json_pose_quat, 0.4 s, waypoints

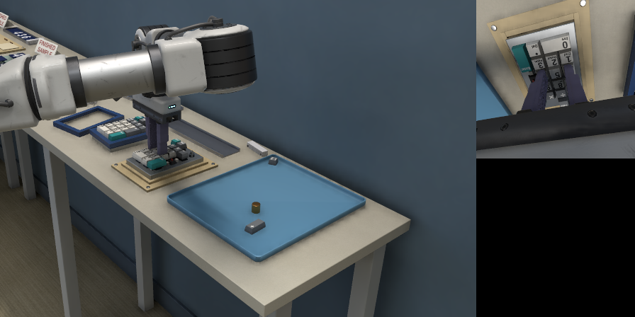R 619 266 52, -1 0 -100, -22 97 0, 26. Base. Camera 225 -798 593, 43 78 -45, 88 -47 3
{"arm": {"position": [0.619, 0.266, 0.052], "rotation": [0.003, 0.113, -0.994, 0.001], "gripper": 0.026}, "base": [0.000, 0.000, 0.000]}

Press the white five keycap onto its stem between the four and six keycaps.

{"arm": {"position": [0.619, 0.264, 0.054], "rotation": [-0.001, 0.112, -0.994, -0.001], "gripper": 0.032}, "base": [-0.001, 0.000, 0.000]}
